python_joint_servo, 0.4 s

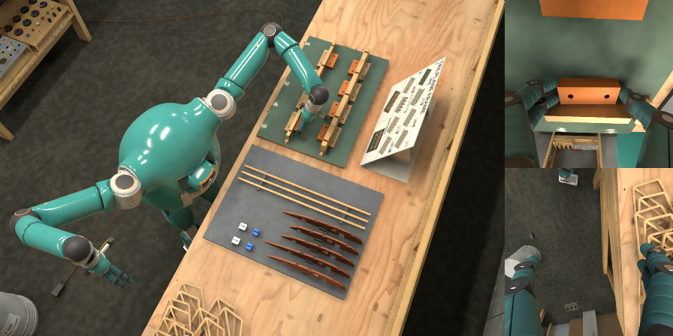R joints 101 131 -57 118 125 -111 10, 226 -455 236, 4 3 -100, 98 18 5, 126, tips 0 -75 146, 12 74 147, -12 74 147. L joints 88 119 -83 119 -67 89 -56, 259 464 45, -23 -7 -97, 29 -96 0, 78, tips 0 49 145, 12 -47 146, -12 -46 146. Torso joints 466. Base. Camera 880 -369 1681, -35 30 -89, 73 68 -6
right.servo_j([1.767, 2.288, -0.997, 2.058, 2.187, -1.929, 0.169])
right.gripper.move(0.126)
right.move_thumb(0.000, -0.075, 0.146)
right.move_index(0.012, 0.074, 0.147)
right.move_middle(-0.012, 0.074, 0.147)
left.servo_j([1.533, 2.083, -1.449, 2.076, -1.163, 1.547, -0.985])
left.gripper.move(0.078)
left.move_thumb(0.000, 0.049, 0.145)
left.move_index(0.012, -0.047, 0.146)
left.move_middle(-0.012, -0.046, 0.146)
torso.move(0.466)
base.move(0.000, 0.000, 0.000)

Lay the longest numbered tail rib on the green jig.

left.servo_j([1.553, 2.093, -1.407, 2.066, -1.135, 1.606, -0.980])
left.gripper.move(0.087)
left.move_thumb(0.000, 0.052, 0.145)
left.move_index(0.012, -0.052, 0.146)
left.move_middle(-0.012, -0.051, 0.146)
